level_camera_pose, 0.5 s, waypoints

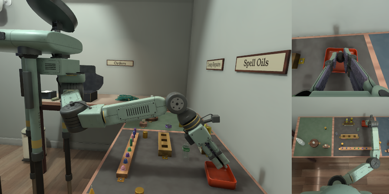R 262 302 555, 64 76 -9, -14 1 -99, 18. Base. Camera 372, 1 17 99, 100 -4 0
R566576389564576491486501401018 B500500500

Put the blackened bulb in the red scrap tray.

R565582388564576491486500401010
